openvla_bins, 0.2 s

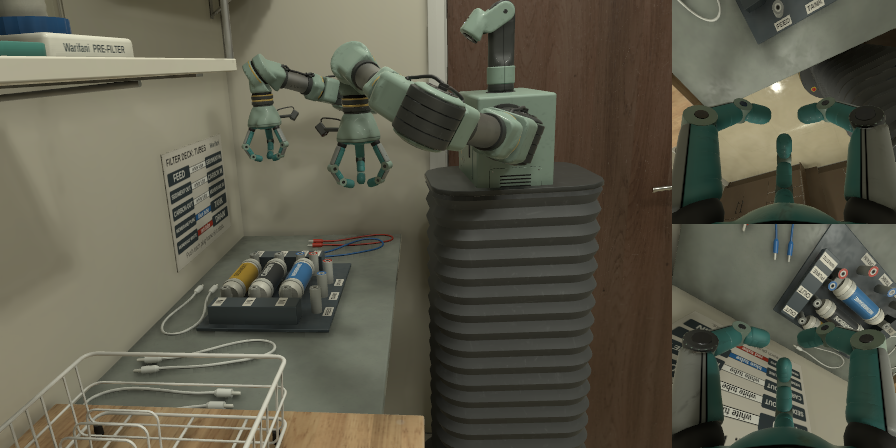R -188 -177 1568, 7 96 27, -5 27 -96, 32, tips 0 -25 133, 21 12 133, -21 12 133. L 52 -78 1160, 7 96 27, 5 -27 96, 32, tips 0 24 133, 21 -12 132, -20 -12 132. Base. Camera 552, -6 -96 -27

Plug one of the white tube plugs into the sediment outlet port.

128 128 126 128 128 128 59 128 128 128 128 128 128 128 128 128 128 129 126 128 128 128 57 128 128 128 128 128 128 128 128 128 158 154 128
